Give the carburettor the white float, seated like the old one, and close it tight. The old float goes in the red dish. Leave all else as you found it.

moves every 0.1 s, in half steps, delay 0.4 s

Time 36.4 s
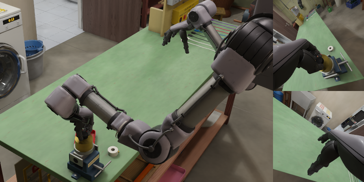C534 R558678612500600500422500562096t515488623i526605624m505606625r484606622l460602603e621673546 L470707489500600499460499409020t514472624i522436626m505436625r489460563l473462557e528664432

L498500500500394500500r500499498l500499498
L500500500500390500500
L500500498500392502500
L500500498498394502500t503480494m500508497r500499499l500499498
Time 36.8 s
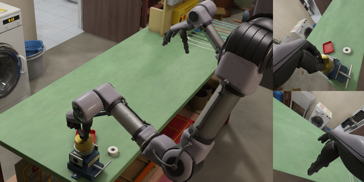C534 R558678612500600500422500563096t515488623i526605624m505606625r484606622l460602603e621673546 L470707489500600500545500411020t514472624i522436626m505436625r488459559l473462554e544672424

L500500500496394499500
L500500500496390499500
L500500498498392500500
L500500498498394500500
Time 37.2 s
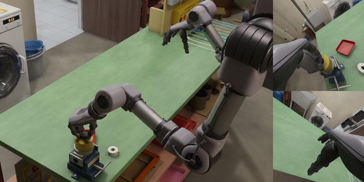C534 R558678612500600500422500563096t515488623i526605624m505606625r484606622l460602603e621673546 L470707489500600501592500461020t515472624i522436626m505436625r488459557l473461552e560677439

L500498500498392500500
L500498500498392500500
L500496500498404500500
L500496498498418500500
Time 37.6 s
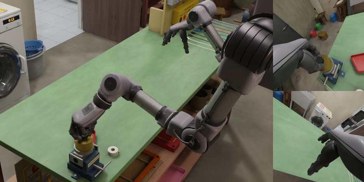C534 R558678612500600500422500562096t515488623i526605624m505606625r484606622l460602603e621673546 L470707489500600501593500538020t515472624i522436626m505436625r488458556l472460551e562675458

L500496498500452500500
L500496498500482500500
hold
L500496500
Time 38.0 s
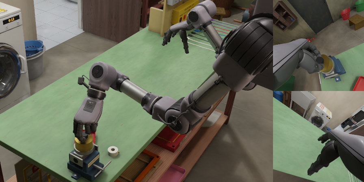C534 R558678612500600500422500562096t515488623i526605624m505606625r484606622l460602603e621673546 L470707489500600500534500594020t515472624i522436626m505436625r488458556l472460551e550668471

L500500500500500500500
hold
hold
hold
L500498500t502483495i499511497m500507497r500499499
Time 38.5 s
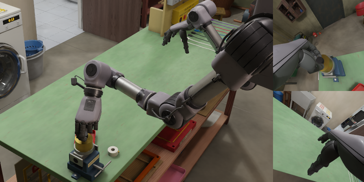C534 R558678612500600500422500562096t515488623i526605624m505606625r484606622l460602603e621673546 L470707489500600500520500598020t516472624i522436626m505436625r488458556l472460551e545665473

L500496500500502500500t501493498i500505499m500503499
Lt500501500i500499500m500499500r500501500
L500496500500504500500r500501501
L500498500500508500500i500499500m500499500
L500498500500516500500t500500499
L500498500500540500500t500502500i500498500m500498500
L500500500500568500500t500505500i501494499m500494500r500501502l500501502
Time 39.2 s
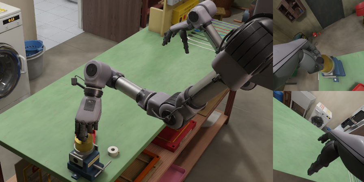C534 R558678612500600500422500562096t515488623i526605624m505606625r484606622l460602603e621673546 L470707489500600500520500598022t516473624i522435626m505436625r488457556l472460551e545665473

L502502500500590498500r500501505l500501504
L500502500500602500500t499501500i500497499m500497500r500501505l501502505
L500500500500610500500r500501506l500502505
L500502498500608500500i500501500r500501505l500501505
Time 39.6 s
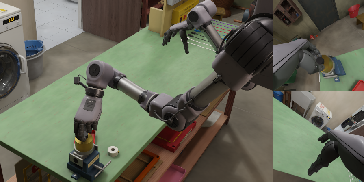C534 R558678612500600500422500562096t515488623i526605624m505606625r484606622l460602603e621672546 L469707489500600500535500594026t516475624i522433626m505434625r488458557l472460551e548667471

L500500498502610500500
L500500500502608500500
L500500500502610500500
L498500500502608500500
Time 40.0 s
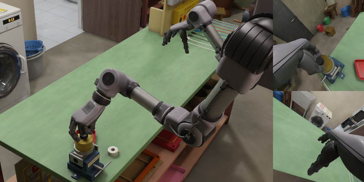C534 R558678612500600500422500562096t515488623i526605624m505606625r484606622l460602603e621672546 L470707489500600500583500556034t515478624i523429625m505429625r489459561l473462555e561674461

L498500500502610498500
L500500500502610498500
L500498500502610498500
L500500500501608496500
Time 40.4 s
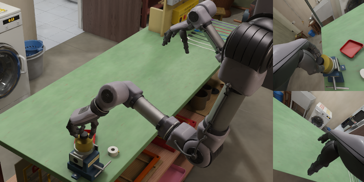C534 R558678612500600500422500562096t515488623i526605624m505606625r484606622l460602603e621673546 L470707489500600499598500479032t515477624i523429625m505429625r489460566l473463559e561677443

L500500500501610496500
L498498500501610496500
L498498500501610496500
L500498502501606496500
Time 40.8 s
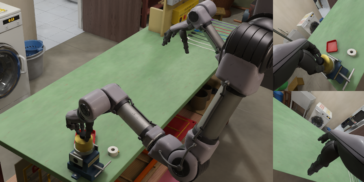C534 R558678611500600500422500562096t515488623i526605624m505606625r484606622l460602603e621673546 L470707489499600499553500415032t515477624i523429625m505429625r489460566l473463559e547673425

L502498502501600496500
L502498500500584498500
L502498500498550498500
hold
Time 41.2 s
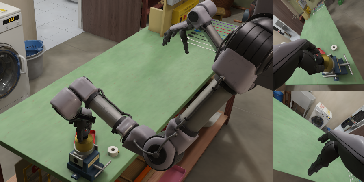C534 R558678611500600500422500562096t515488623i526605624m505606625r484606622l460602603e621673546 L469707489499600499467499406032t515477624i523429625m505429625r489460566l473463559e530665430

L500500498498504498500
L500500498
hold
Lt500498500i500501500m500502500
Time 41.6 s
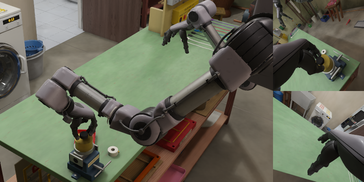C534 R558678612500600500422500562096t515488623i526605624m505606625r484606622l460602603e621673546 L470707489499600501420500440032t515477624i523429625m505429625r489460566l473463559e521659446

L500500500500498500500t500495500i500505500m500505500
Lm500505500
L500500500500496500500t500495500i500505500m500505500
L500500500500494500500t500501500i500505500m500505500
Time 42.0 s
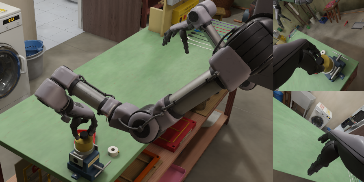C534 R558678612500600500422500562096t515488623i526605624m505606625r484606622l460602603e621673546 L470707489500600500419500441032t515477624i523429625m505429625r489460566l473463559e521659447

L500500500500488500500t500501500i500499500m500505500
L500500500500478500500t501495499i500502499m500502499
L498500498500454500500t502485497i500505499m500504498r500500498l500500498
L498502498500430500500t502479494i499509497m500507496r500500497
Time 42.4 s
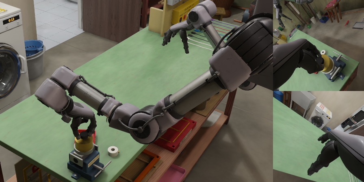C534 R558678612500600500422500562096t515488623i526605624m505606625r484606622l460602603e621673546 L470707489500600500421500439024t514473625i522434626m505435626r489460566l473463559e521659446

L500502498500410500500t501484496i499508498m500507497l500500497
L502500500500400500500t502484495i499510497m500508496r500500497
L502500500500394502500t503482494i499510497m500508496r500500497l500500498
L502500500502390502500t503481494i499511497m500509496l500500498
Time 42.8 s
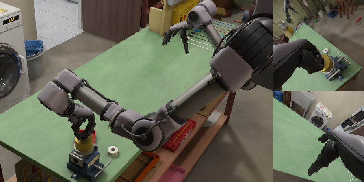C534 R558678612500600500422500562096t515488623i526605624m505606625r484606622l460602603e621673546 L469707489500600500433500426022t515473625i522434625m505436626r489460565l473463559e523661441

L502500502502390502500r500500497l500500498
L500500502502392502500m500508497l500499498
L500500502502392502500r500499497l500499498
L502500500500394502500
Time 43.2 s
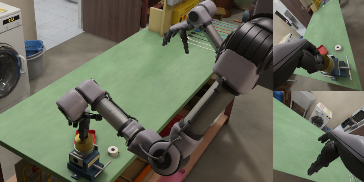C534 R558678612500600500422500562096t515488623i526605624m505606625r484606622l460602603e621672546 L469707489500600499507499400020t515471624i522435625m505437625r489460561l473463555e535668426

L502500502500390502500
L500500502498392502500r500499499l500499499
L500500502498390502500
L500500502498390502500
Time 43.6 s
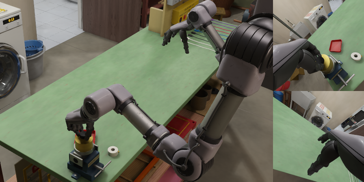C534 R558678611500600500422500562096t515488623i526605624m505606625r484606622l460602603e621672546 L469707489501600500569500427020t515471624i522435625m505437625r489460558l473462553e552675429

L500500502498392502500r500498499l500499499
L500498502498392500500
L500498502498392500500
L500498502498394500500
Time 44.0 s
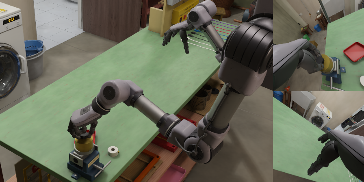C534 R558678612500600500422500563096t515488623i526605624m505606625r484606622l460602603e621673546 L470707489501600501600499499020t514471624i522435625m505437625r488458556l472461552e563677449

L500496502498402500500
L498496502498418500500
L498496500498450500500
L498496500
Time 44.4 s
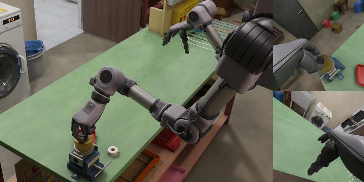C534 R558678612500600500422500563096t515488623i526605624m505606625r484606622l460602603e621673546 L470707489500600501564499577020t514471624i522435625m505437625r488457556l472460551e557672465

hold
hold
hold
hold
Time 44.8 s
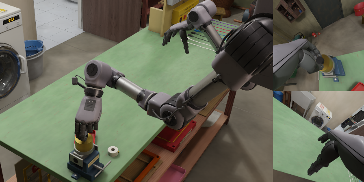C534 R558678612500600500422500562096t515488623i526605624m505606625r484606622l460602603e621673546 L470707489500600500520500598020t514471624i522435625m505437625r488457555l472460551e546665473

L500502500t501490498i500505499m500504499
Lt499500500i500501500m500501500
Lt500501500i500499500m500499500
hold
